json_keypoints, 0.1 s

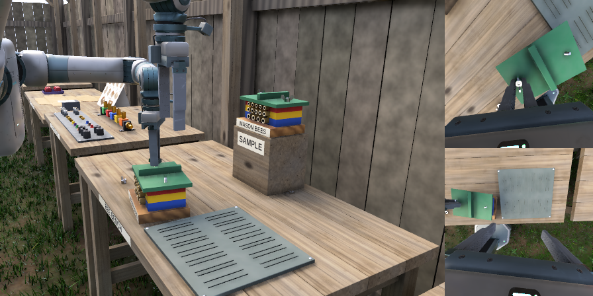R 482 -362 321, 0 0 -100, 0 -100 0, 128. L 503 -34 117, 0 0 -100, -40 -92 0, 17. Base. Camera 289 -1192 495, 34 90 -28, 94 -35 2
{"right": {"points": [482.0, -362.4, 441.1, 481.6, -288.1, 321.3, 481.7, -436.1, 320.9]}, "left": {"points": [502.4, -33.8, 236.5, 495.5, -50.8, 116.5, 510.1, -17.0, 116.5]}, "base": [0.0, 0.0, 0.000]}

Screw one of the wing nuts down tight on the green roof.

{"right": {"points": [481.8, -362.5, 441.2, 481.5, -288.2, 321.4, 481.6, -436.1, 321.0]}, "left": {"points": [502.2, -34.5, 236.6, 486.1, -67.6, 116.6, 518.9, -1.5, 116.6]}}
